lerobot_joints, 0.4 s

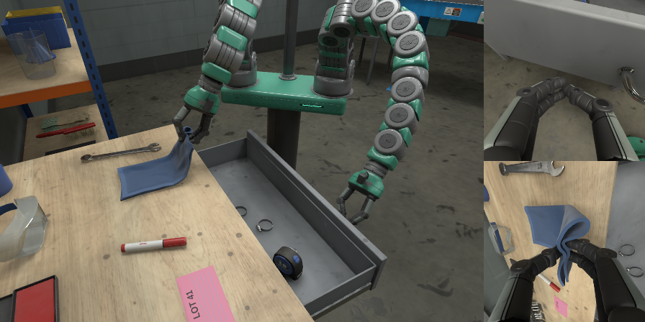R joints -6 14 -10 14 -17 22 -107, 781 -139 248, 36 -39 -85, -58 63 -53, 1, tips 0 -9 144, 12 9 146, -12 9 146. L joints -11 14 36 20 3 8 0, 758 309 37, 60 -37 -71, -52 -85 0, 0, tips 0 5 145, 12 -4 146, -12 -5 146. Camera 1422 225 694, -77 -25 -59, -29 96 -3
{"right_j1.pos": -5.5, "right_j2.pos": 14.2, "right_j3.pos": -9.5, "right_j4.pos": 14.4, "right_j5.pos": -16.6, "right_j6.pos": 22.0, "right_j7.pos": -107.2, "right_grip.pos": 0, "right_thumb_x.pos": 0.0, "right_thumb_y.pos": -8.6, "right_thumb_z.pos": 143.6, "right_index_x.pos": 11.5, "right_index_y.pos": 8.8, "right_index_z.pos": 145.7, "right_middle_x.pos": -11.5, "right_middle_y.pos": 9.3, "right_middle_z.pos": 145.7, "left_j1.pos": -11.5, "left_j2.pos": 14.5, "left_j3.pos": 36.4, "left_j4.pos": 20.1, "left_j5.pos": 2.7, "left_j6.pos": 8.0, "left_j7.pos": 0.3, "left_grip.pos": 0, "left_thumb_x.pos": 0.0, "left_thumb_y.pos": 4.6, "left_thumb_z.pos": 144.9, "left_index_x.pos": 11.5, "left_index_y.pos": -4.4, "left_index_z.pos": 146.1, "left_middle_x.pos": -11.5, "left_middle_y.pos": -4.7, "left_middle_z.pos": 146.2}

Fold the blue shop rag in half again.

{"right_j1.pos": -5.4, "right_j2.pos": 18.6, "right_j3.pos": -2.2, "right_j4.pos": 6.5, "right_j5.pos": -13.9, "right_j6.pos": 29.2, "right_j7.pos": -123.2, "right_grip.pos": 0, "right_thumb_x.pos": 0.0, "right_thumb_y.pos": -2.4, "right_thumb_z.pos": 140.8, "right_index_x.pos": 11.5, "right_index_y.pos": 3.0, "right_index_z.pos": 143.4, "right_middle_x.pos": -11.5, "right_middle_y.pos": 3.4, "right_middle_z.pos": 143.4, "left_j1.pos": -11.5, "left_j2.pos": 14.5, "left_j3.pos": 36.4, "left_j4.pos": 20.1, "left_j5.pos": 2.7, "left_j6.pos": 8.0, "left_j7.pos": 0.4, "left_grip.pos": 0, "left_thumb_x.pos": 0.0, "left_thumb_y.pos": 2.9, "left_thumb_z.pos": 144.0, "left_index_x.pos": 11.5, "left_index_y.pos": -3.0, "left_index_z.pos": 145.5, "left_middle_x.pos": -11.5, "left_middle_y.pos": -3.1, "left_middle_z.pos": 145.4}
